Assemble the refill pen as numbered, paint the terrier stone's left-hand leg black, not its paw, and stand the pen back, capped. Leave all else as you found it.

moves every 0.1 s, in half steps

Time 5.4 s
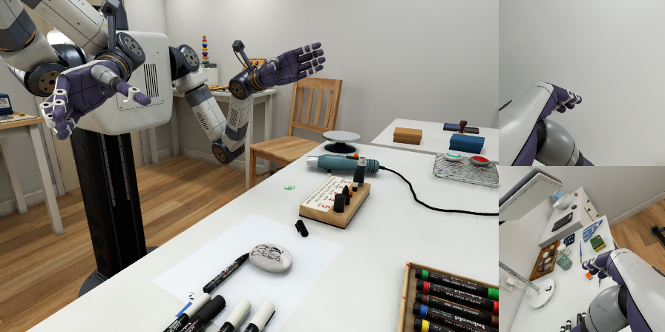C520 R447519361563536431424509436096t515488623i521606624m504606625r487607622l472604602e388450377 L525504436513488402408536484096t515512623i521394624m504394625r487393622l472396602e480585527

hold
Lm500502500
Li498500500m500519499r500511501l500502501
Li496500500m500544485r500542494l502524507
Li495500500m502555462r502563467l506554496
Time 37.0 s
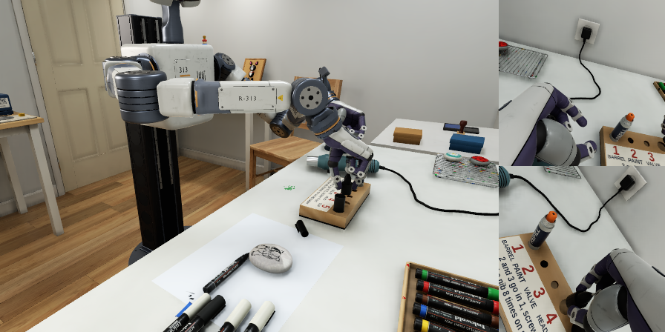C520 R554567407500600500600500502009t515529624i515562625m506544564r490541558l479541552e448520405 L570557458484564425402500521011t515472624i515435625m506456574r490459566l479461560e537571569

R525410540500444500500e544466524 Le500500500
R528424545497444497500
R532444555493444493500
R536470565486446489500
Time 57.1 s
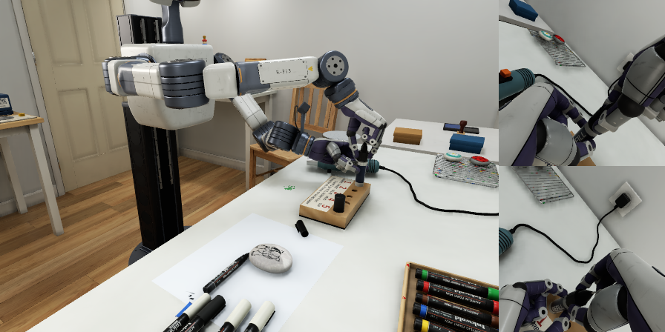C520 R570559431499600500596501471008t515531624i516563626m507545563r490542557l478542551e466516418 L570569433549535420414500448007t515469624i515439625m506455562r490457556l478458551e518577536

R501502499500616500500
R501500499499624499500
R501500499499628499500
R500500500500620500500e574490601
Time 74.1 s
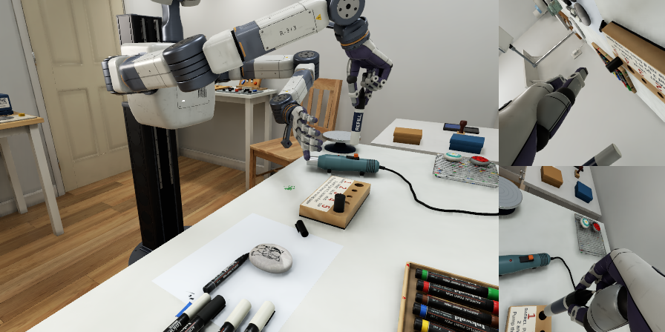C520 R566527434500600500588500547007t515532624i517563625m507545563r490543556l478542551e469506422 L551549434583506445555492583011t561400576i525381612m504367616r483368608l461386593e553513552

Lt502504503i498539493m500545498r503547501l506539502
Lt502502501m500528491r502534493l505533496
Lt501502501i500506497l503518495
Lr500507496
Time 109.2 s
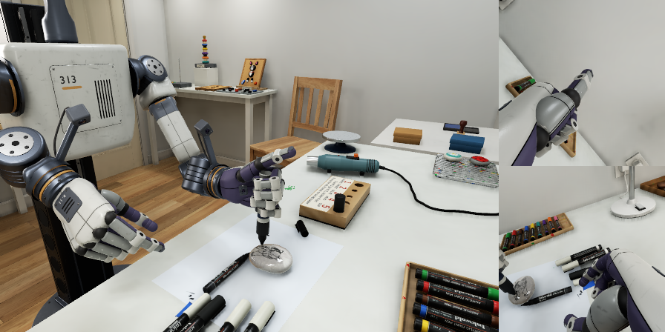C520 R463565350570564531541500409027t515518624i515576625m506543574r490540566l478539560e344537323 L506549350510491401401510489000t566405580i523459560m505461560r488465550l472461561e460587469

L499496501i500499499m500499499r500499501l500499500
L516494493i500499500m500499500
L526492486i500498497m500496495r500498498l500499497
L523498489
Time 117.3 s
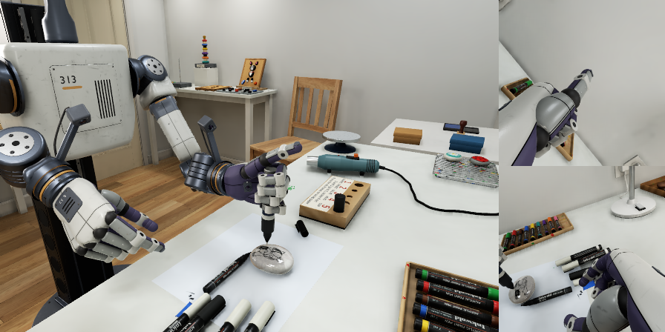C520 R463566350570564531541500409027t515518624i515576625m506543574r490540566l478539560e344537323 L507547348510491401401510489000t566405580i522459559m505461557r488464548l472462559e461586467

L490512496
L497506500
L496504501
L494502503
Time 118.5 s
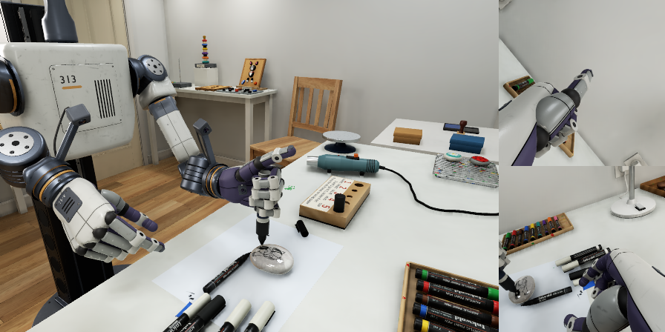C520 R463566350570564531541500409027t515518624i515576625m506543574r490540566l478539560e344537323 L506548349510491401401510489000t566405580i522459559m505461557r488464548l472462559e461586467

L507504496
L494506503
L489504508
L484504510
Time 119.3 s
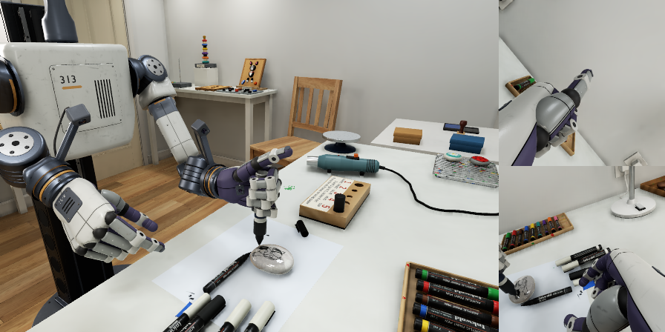C520 R463565350570564531541500409027t515518624i515576625m506543574r490540566l478539560e344537323 L505549350510491401401510489000t566405580i522459559m505461557r488464548l472462559e459587468

L523492489
L520498492
L510502496
L497506503e503500506
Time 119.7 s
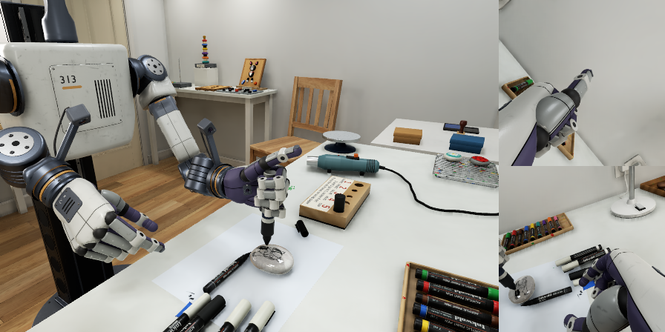C520 R463566350570564531541500409027t515518624i515576625m506543574r490540566l478539560e344537323 L508548348510491401401510489000t566405580i522459559m505461557r488464548l472462559e460586467

L490504507e503504509
L484504510
L484504510
L489500508
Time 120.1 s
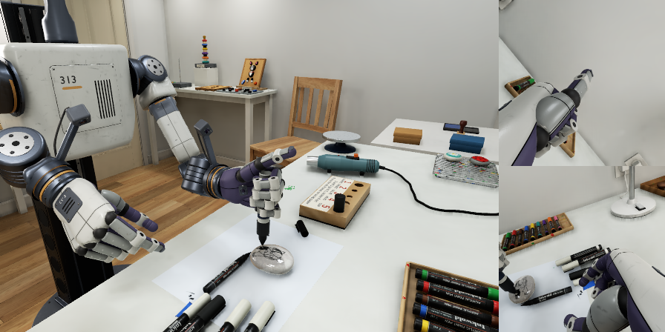C520 R463566350570564531541500409027t515518624i515576625m506543574r490540566l478539560e344537323 L506549350510491401401510489000t566405580i522459559m505461557r488464548l472462559e460587468

L497496503
L511494497
L518494493
L517498494
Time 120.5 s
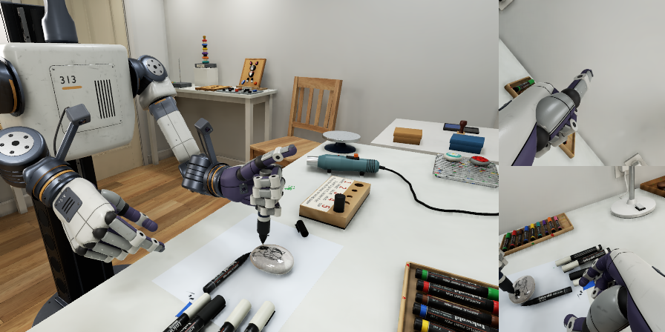C520 R463565350570564531541500409027t515518624i515576625m506543574r490540566l478539560e344537323 L507548350510491401401510489000t566405580i522459559m505461557r488464548l472462559e461587468

L506502497
L497504503
L491506506
L489504508
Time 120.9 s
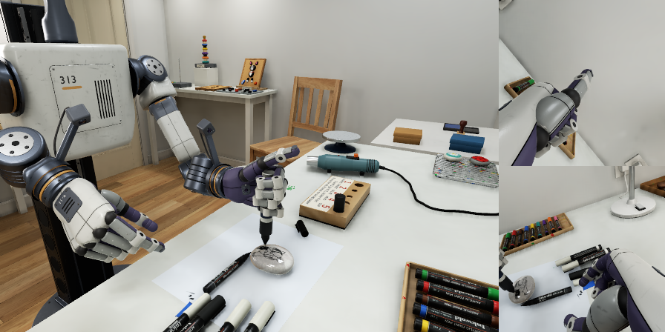C520 R463565350570564531541500409027t515518624i515576625m506543574r490540566l478539560e344537323 L507549350510491401401510489000t566405580i522459559m505461557r488464548l472462559e461587468

L487504507
L493500504
L500494500
L516484493
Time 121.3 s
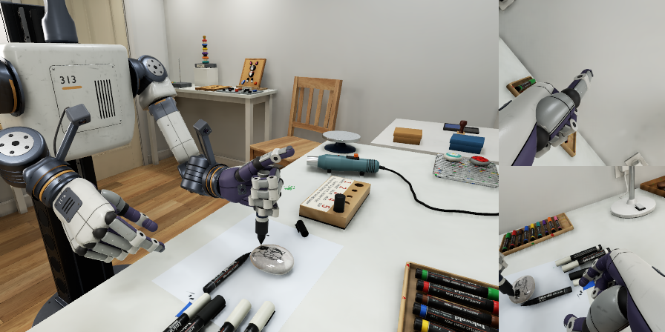C520 R463566350570564531541500409027t515518624i515576625m506543574r490540566l478539560e344537323 L506549351510491401401510489000t566405580i522459559m505461557r488464548l472462559e460588469

L527480487e524478487
L526484489
hold
hold
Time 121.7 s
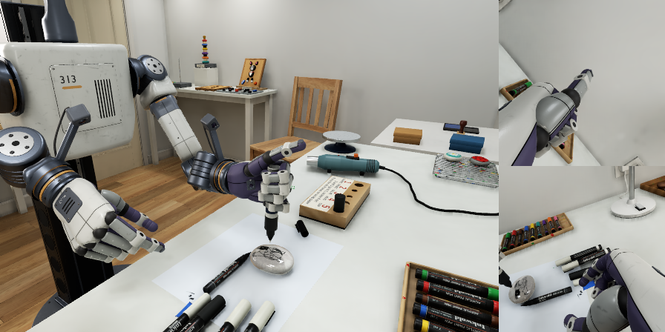C520 R463566350570564531541500409027t515518624i515576625m506543574r490540566l478539560e344537323 L510546349510491401401510489000t566405580i522459559m505461557r488464548l472462559e463585467

hold
L483508497
L470516493
L469518491
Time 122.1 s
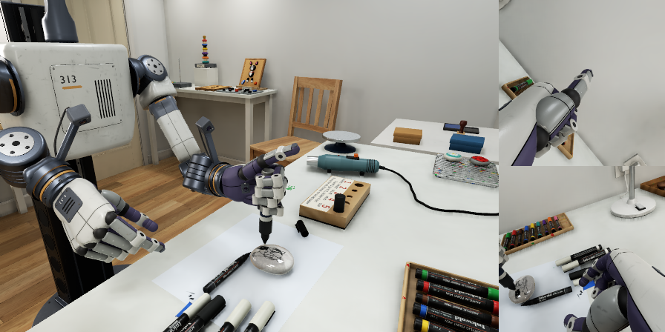C520 R463566350570564531541500409027t515518624i515576625m506543574r490540566l478539560e344537323 L506548348510491401401510489000t566405580i522459559m505461557r488464548l472462559e461586467

L484510496
L496506501
L499504504
L496504507
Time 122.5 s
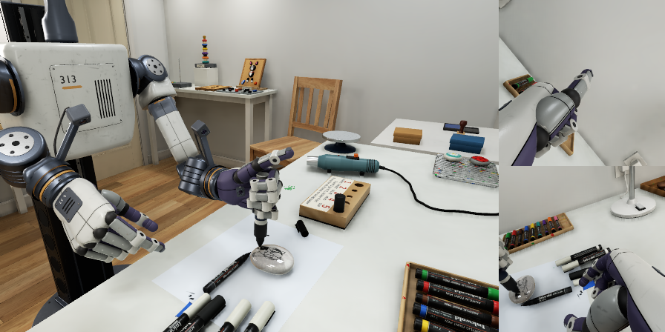C520 R463566350570564531541500409027t515518624i515576625m506543574r490540566l478539560e344537323 L505549348510491401401510489000t566405580i522459559m505461557r488464548l472462559e459587467

L496502507
L497500506
L500496503
L509494497
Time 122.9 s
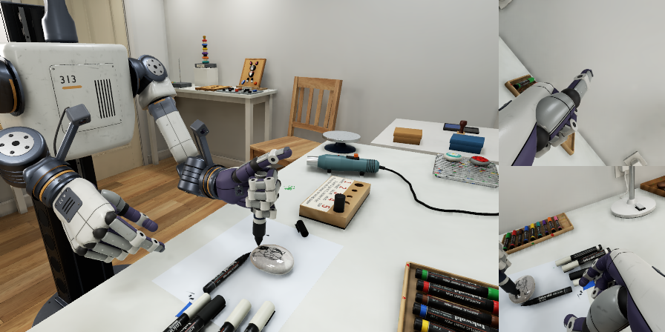C520 R463566350570564531541500409027t515518624i515576625m506543574r490540566l478539560e344537323 L504549349510491401401510489000t566405580i522459559m505461557r488464548l472462559e459587468

L518492493
L516496493
L509502497
L497506503
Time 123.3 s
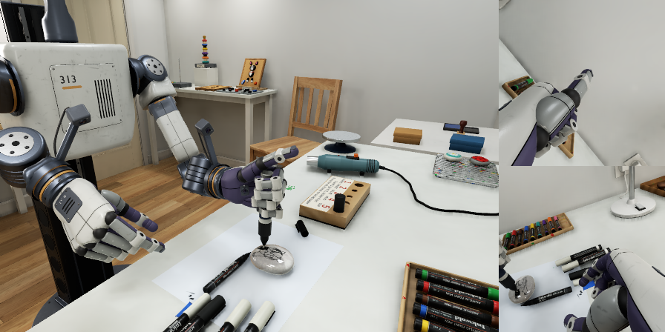C520 R463566350570564531541500409027t515518624i515576625m506543574r490540566l478539560e344537323 L507548348510491401401510489000t566405580i522459559m505461557r488464548l472462559e460586467

L491504506e501504507
L487504507
L489504508
L493500504
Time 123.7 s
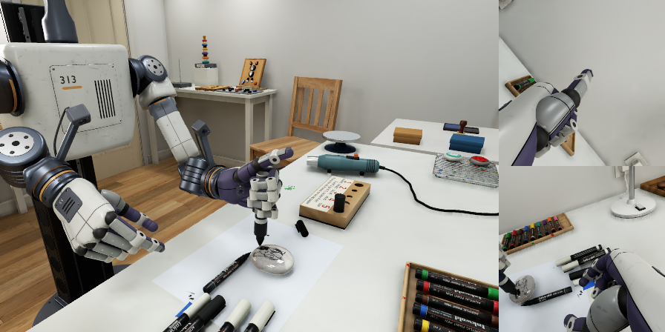C520 R463566350570564531541500409027t515518624i515576625m506543574r490540566l478539560e344537323 L505549350510491401401510489000t566405580i522459559m505461557r488464548l472462559e460587468

L499496501
L513492493
L524492487
L524496487
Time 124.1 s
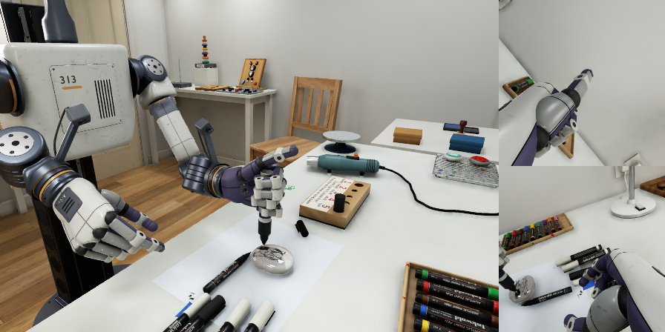C520 R463565350570564531541500409027t515518624i515576625m506543574r490540566l478539560e344537323 L507548348510491401401511489000t566405580i522459559m505461557r488464548l472462559e460586467

L511502494
L496506501
L486504508
L483504511
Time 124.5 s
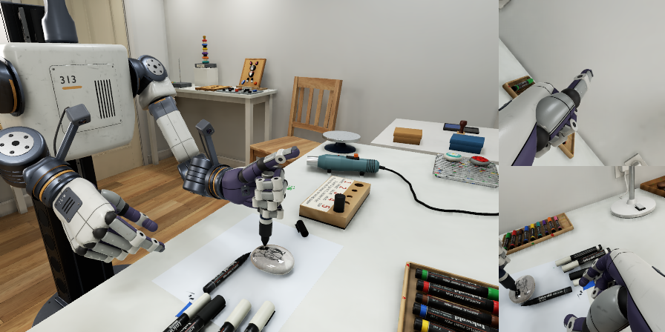C520 R463565350570564531541500409027t515518624i515576625m506543574r490540566l478539560e344537323 L507549349510491401401510489000t566405580i522459559m505461557r488464548l472462559e460587467

L484506513e497508514
L489502508
L497496503
L510492496
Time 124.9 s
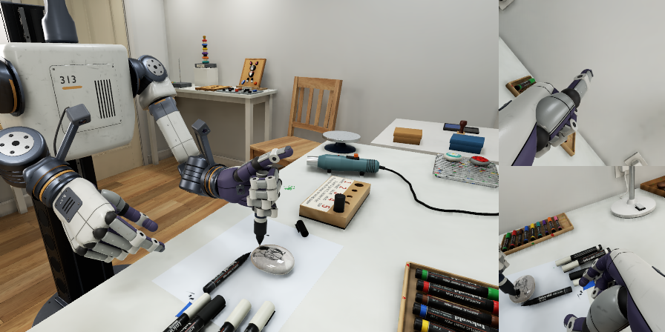C520 R463565350570564531541500409027t515518624i515576625m506543574r490540566l478539560e344537323 L505549350510491401401510489000t566405580i522459559m505461557r488464548l472462559e460588469

L521492490
L518498493
L509502497
L497506503
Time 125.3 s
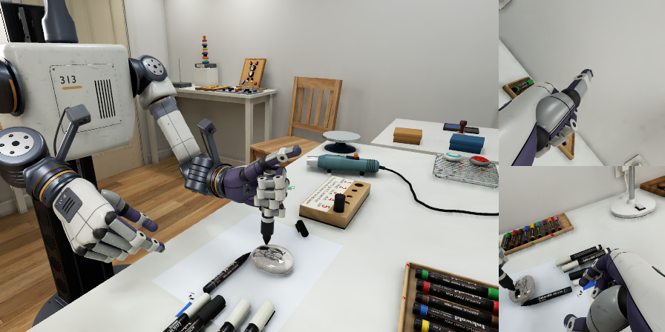C520 R463566350570564531541500409027t515518624i515576625m506543574r490540566l478539560e344537323 L508548349510491401401510489000t566405580i522459559m505461557r488464548l472462559e461586467

L490506507
L486504508
L486504508
L491500506
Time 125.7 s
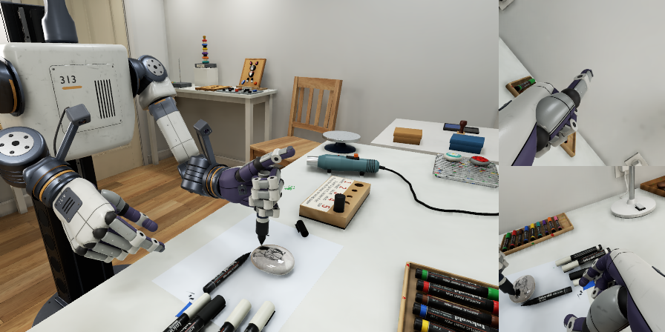C520 R463566350570564531541500409027t515518624i515576625m506543574r490540566l478539560e344537323 L505549350510491401401510489000t566405580i522459559m505461557r488464548l472462559e460588469

L499496501
L514486494
L527480487e527478487
L526482489e524480490
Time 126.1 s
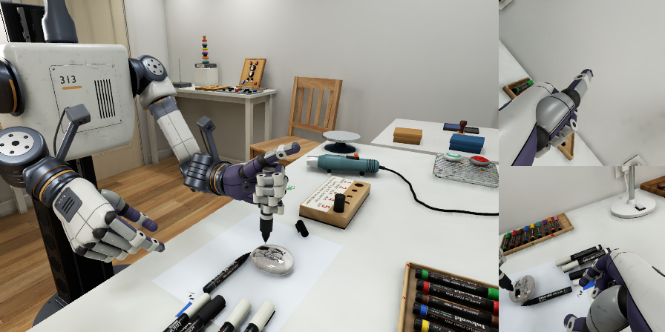C520 R463565350570564531541500409027t515518624i515576625m506543574r490540566l478539560e344537323 L508547349510491401401510489000t566405580i522459559m505461557r488464548l472462559e461586468

hold
hold
L500500500
hold
L493506499
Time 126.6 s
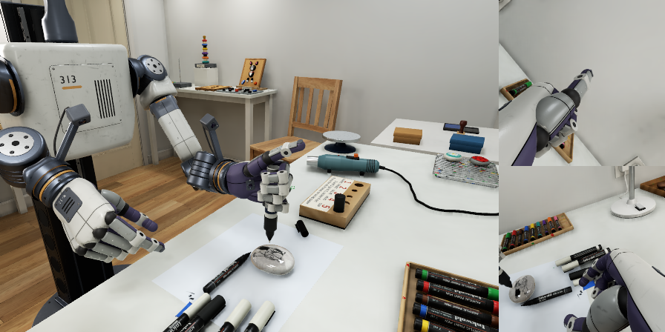C520 R463566350570564531541500409027t515518624i515576625m506543574r490540566l478539560e344537323 L509546349510491401401510489000t566405580i522459559m505461557r488464548l472462559e463585467

L477512500
L472516500
L480514500
L492510500
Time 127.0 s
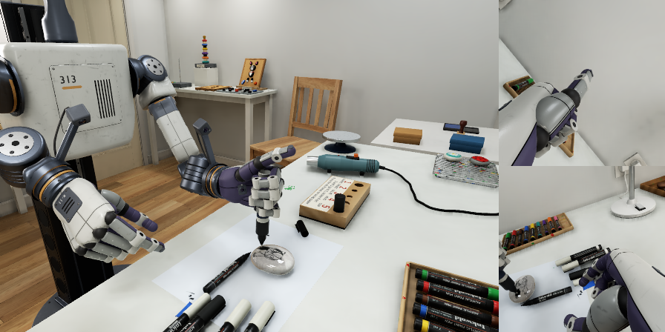C520 R463565350570564531541500409027t515518624i515576625m506543574r490540566l478539560e344537323 L506548349510491401401510489000t566405580i522459559m505461557r488464548l472462559e460587467

L494506503
L496502504
L496498504
L501494501
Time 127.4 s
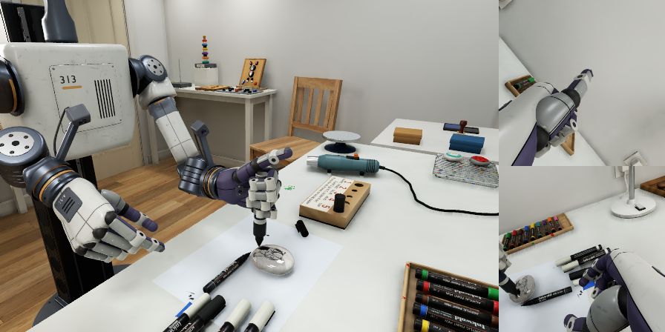C520 R463565350570564531541500409027t515518624i515576625m506543574r490540566l478539560e344537323 L505549349510491401401510489000t566405580i522459559m505461557r488464548l472462559e459588468

L506494497
L509498497
L504502499
L500504503
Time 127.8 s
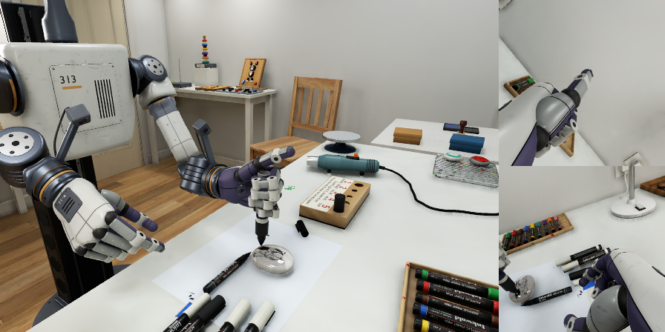C520 R463566350570564531541500409027t515518624i515576625m506543574r490540566l478539560e344537323 L506549349510491401401510489000t566405580i522459559m505461557r488464548l472462559e460587467

L496506504
L496502504
L497498503
L506494497
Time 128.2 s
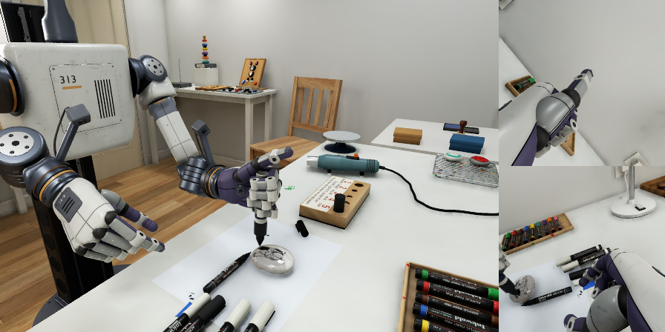C520 R463565350570564531541500409027t515518624i515576625m506543574r490540566l478539560e344537323 L505549350510491401401510489000t566405580i522459559m505461557r488464548l472462559e459588468

L521492490
L526494486e520484489
L518498490e514488494
L503504500
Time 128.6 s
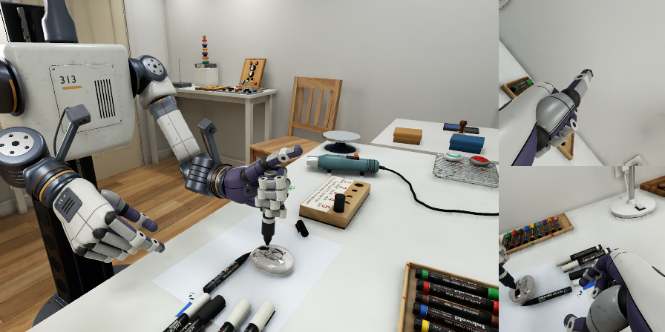C520 R463566350570564531541500409027t515518624i515576625m506543574r490540566l478539560e344537323 L509548348510491401401510489000t566405580i522459559m505461557r488464548l472462559e462585467

L490504507
L483504511
L482506510
L486504508
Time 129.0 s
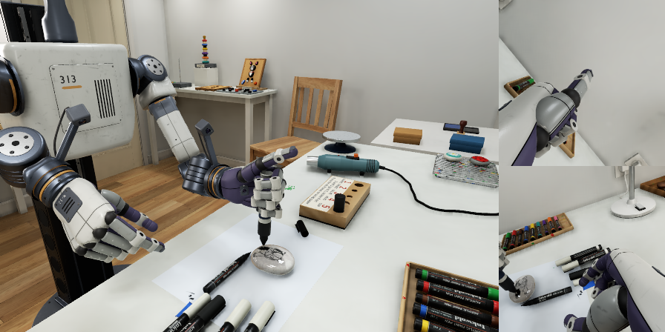C520 R463566350570564531541500409027t515518624i515576625m506543574r490540566l478539560e344537323 L506549349510491401401510489000t566405580i522459559m505461557r488464548l472462559e460587468

L491498506
L501494501
L509496497
L511498497
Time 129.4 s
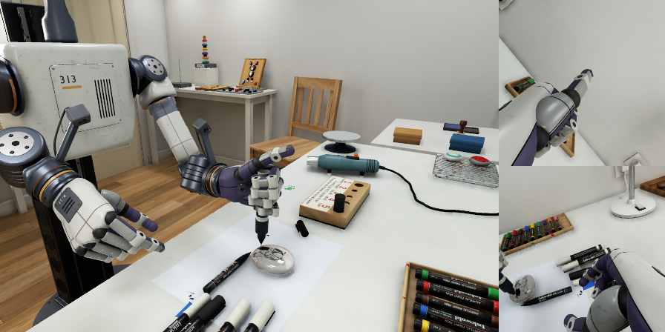C520 R463566350570564531541500409027t515518624i515576625m506543574r490540566l478539560e344537323 L506548350510491401401511489000t566405580i522459559m505461557r488464548l472462559e460587468

L507502499
L500504500
L493506504
L491502506
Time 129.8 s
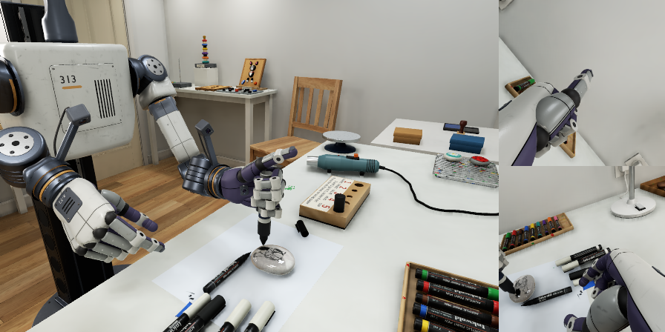C520 R463566350570564531541500409027t515518624i515576625m506543574r490540566l478539560e344537323 L507549350510491401401510489000t566405580i522459559m505461557r488464548l472462559e460587468

L493498504
L507490499
L523482489e523482489
L530480487
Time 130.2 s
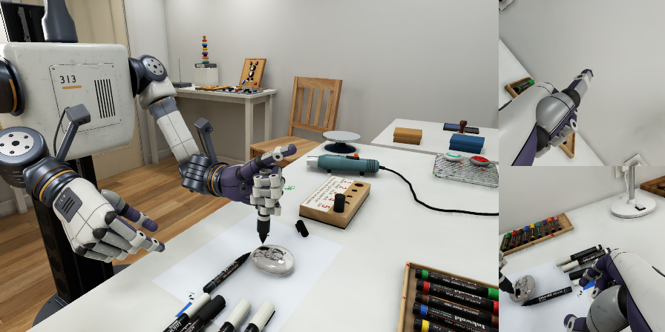C520 R463565350570564531541500409027t515518624i515576625m506543574r490540566l478539560e344537323 L507548350510491401401510489000t566405580i522459559m505461557r488464548l472462559e461587468

L520488492
hold
hold
R499466499t500503500i500497500 L501470501504500496500
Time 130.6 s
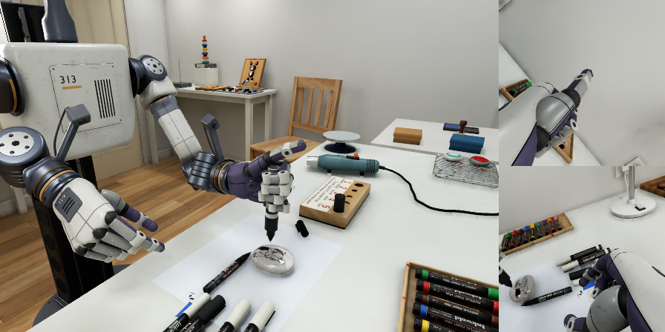C520 R463565350570564531541500409027t515518624i515576625m506543574r490540566l478539560e344537323 L510546349510491401401510489000t566405580i522459559m505461557r488464548l472462559e463585467

R499434499499502501500t500504500i500496500 L503446500513500487500
R497410497499502504500t500502500i500498500 L507444501534500463500i500499500m500499500r500499502l500499500e582446518
R499408499499502504500t500505499i500495499r500501499l500500499 L510468501556502440500e606426536
R500410497499502504500t500500501i499500500r500501500l501500500 L516488504570502426500e613410546
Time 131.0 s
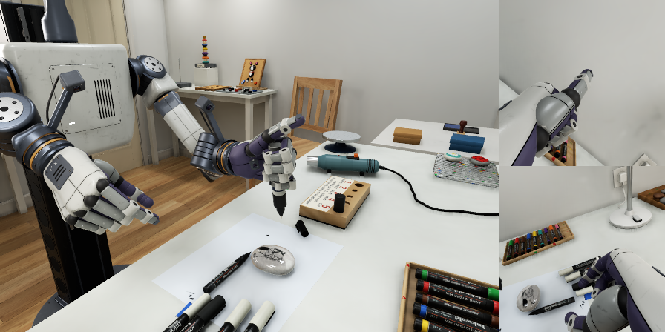C520 R462552350569566530540500408021t515521624i516572625m506543574r490540566l478539560e345532322 L510539349510507401405531493000t566405580i522459560m505462559r488464549l472461560e475577470

R500408497499502504500t500499500 L514492503574502421500e606396542
R499410499499502504500 L511494500574502421500e590390532
R497408497499502504500 L510494499574502419500e579382523
R497410497 L510496499574502419500i501497497m500496494r500498497l499499496e565380515
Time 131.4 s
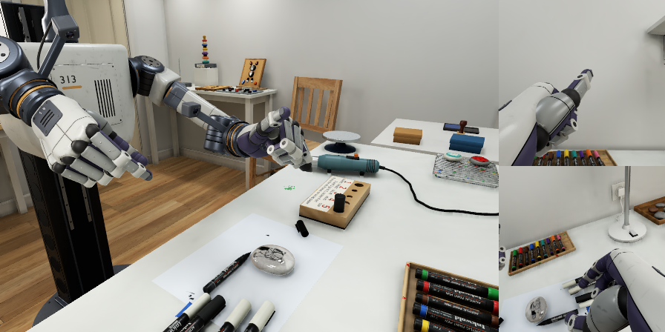C520 R462535349568568528538500408023t515520624i515573625m506543574r490541566l479539560e350526320 L513539349523544413433572519000t566405580i522459560m505461559r488464550l472461561e492557476

R499408496497502503500 L510498499573504417500e552380507
R501410499497502503500 L508500500569506416500e540388506
R507410499499502504500 L508504500564512414500
R524414502499502504500 L508508500560516410500
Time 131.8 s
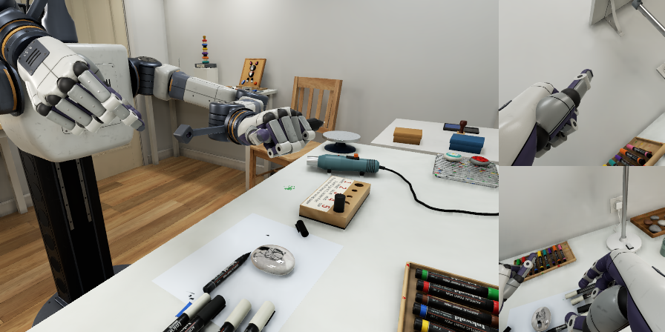C520 R462520349567569527538500407023t515520624i515573625m506543574r490541566l479539560e356519320 L516539350546558433471581551000t566405580i523459559m505461557r488464548l472461559e500537477

R545418503 L508510500559520409500i500499499m500498499r500498502l500499499e516410507
R575434508499502501500 L507514501557522410500e510408499
R599452512e606466516 L508514503557522410500i500497497m500495496r500498498l500499497e506404497
R616474515e612472525 L510514504556522411500e500410494
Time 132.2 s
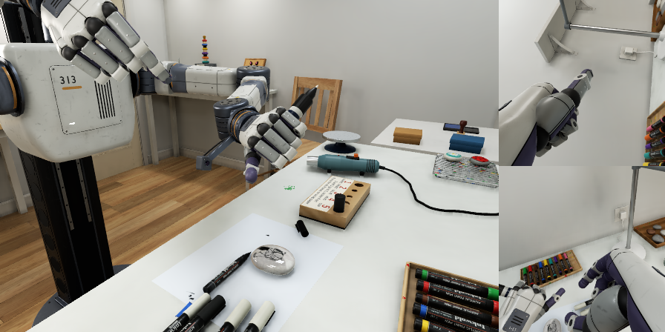C520 R474505350566571526537500407023t515520624i515573625m506543574r490541566l479539560e373513321 L518541351573543447527552581000t566405580i523459559m505461557r488464549l472461560e503520477

R617488516 L511514503554522410500e492408486
R595510516 L513514504554522410500
R569526516 L511514503553520414500
R549538513 L508508503536514442500
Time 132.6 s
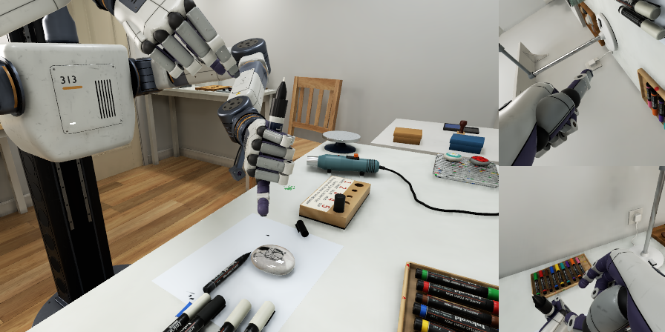C520 R493505353565571526536500407023t515520624i515573625m506543574r490541566l479539560e389511326 L521543352583515447554498584000t566405580i523459559m505461556r488464547l472462559e500504474

R541542516
R527530510
R513516507 Li500498498m500496497l500499498
hold
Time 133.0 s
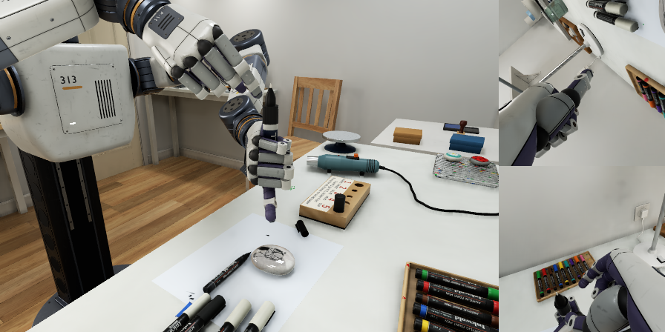C520 R499511355566571525536500407023t515520624i515573625m506543574r490541566l479539560e393513327 L522543352583509445556485582000t566405580i523459559m506461556r488464547l472462559e500501473

L497498500
hold
B500503500
B500510500
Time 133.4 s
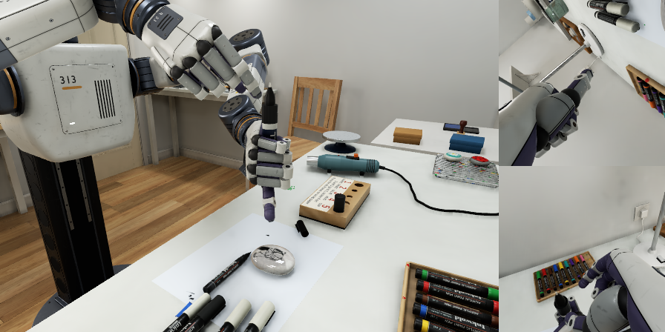C520 R498511355566571526536500407023t515520624i515573625m506543574r490541566l479539560e393513328 L522543352583509445556485582000t566405580i523459559m506461556r488464547l472462559e500501473

B500520500
B500532500
B500543500
B500552500
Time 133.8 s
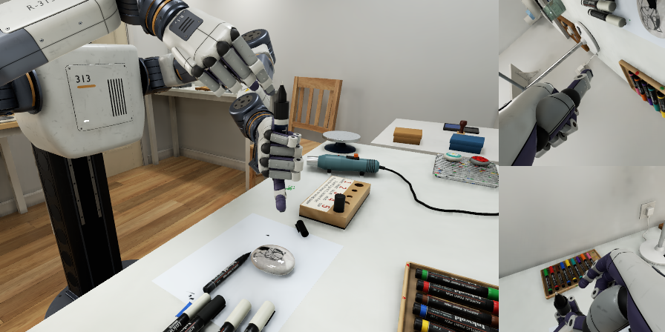C520 R504511365566570526536500407023t515520624i515573625m506543574r490541566l479539560e399513337 L528543361583509445556485582000t566405580i523459559m506461556r488464547l472462559e506501483

B500558501
B500565501
B500568501
B501571500
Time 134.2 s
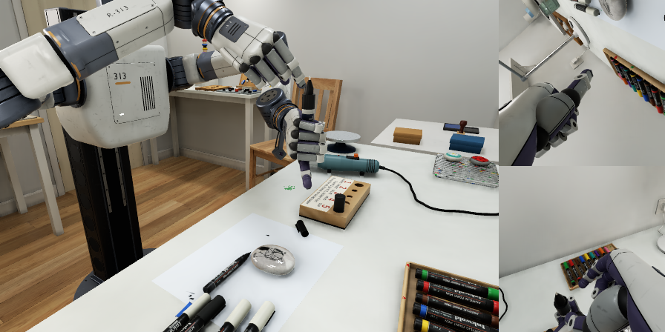C520 R517511383566571526536500407023t515520624i515573625m506543574r490541566l479539560e414513358 L540543380583509445555485582000t566405580i523459559m506461556r488464547l472462559e520501504

B501573500
R503500500 B500571500
B500567501
B500563501
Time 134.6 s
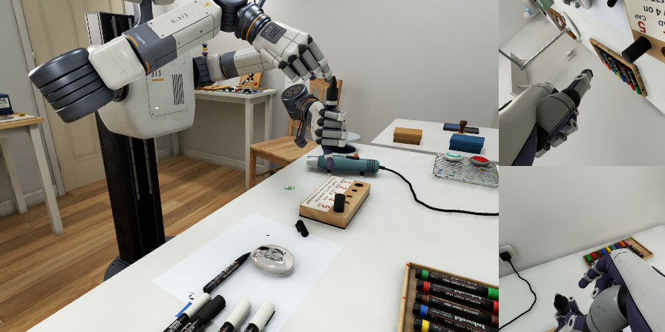C520 R536511411566571526537500407023t515520624i515573625m506543574r490541566l479539560e430513383 L559543408583509445555485582000t566405580i523459559m506461556r488464547l472462559e536501529

B500557500
B500549500
B500539500
B500530500
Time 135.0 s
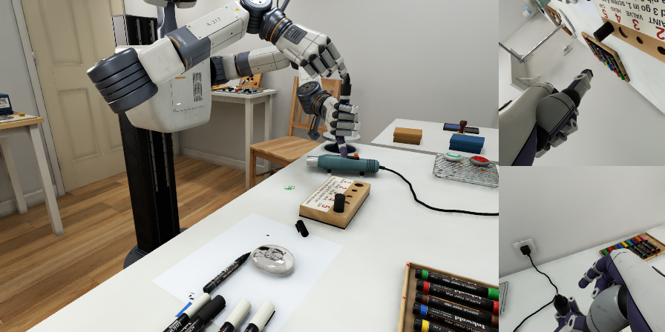C520 R547511427566571526537500407023t515520624i515573625m506543574r490541566l479539560e442513400 L570543424583509445555486582000t566405580i523459559m506461556r488464547l472462559e548501546

B501519500
hold
hold
hold
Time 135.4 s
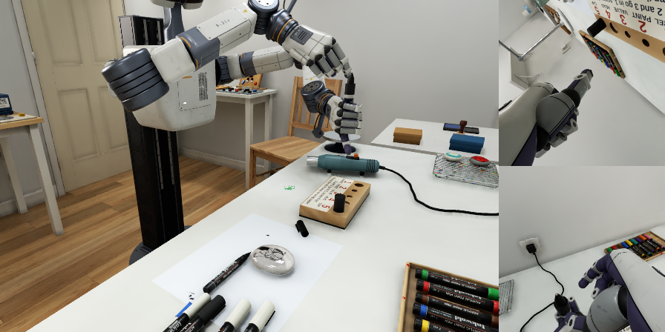C520 R550511432566571526537500407023t515520624i515573625m506543574r490541566l479539560e445513404 L574543429583509445555485582000t566405580i523459559m506461556r488464547l472462559e551501550

hold
hold
hold
hold
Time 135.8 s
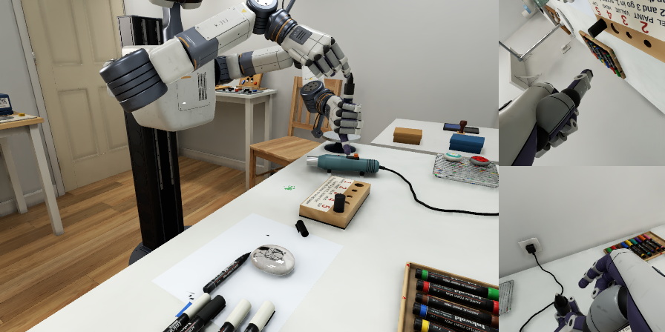C520 R550511432566571526537500407023t515520624i515573625m506543574r490541566l479539560e444513404 L573543429583509445555485582000t566405580i523459559m506461556r488464547l472462559e551501550

hold
hold
hold
R518518507
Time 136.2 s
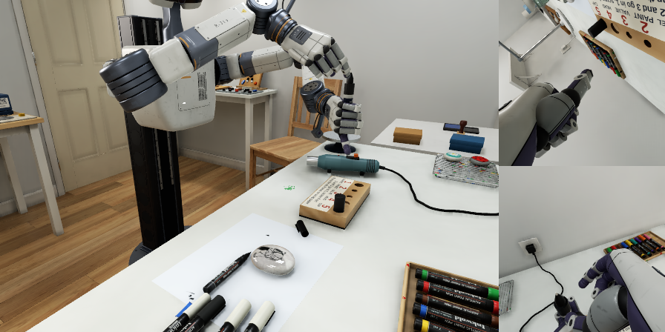C520 R550511432566571526537500407023t515520624i515573625m506543574r490541566l479539560e444513404 L573543429583509445555485582000t566405580i523459559m506461556r488464547l472462559e551501550

R532534513
R537540517
R530530513500502500500t500504500i500495500
R520520509
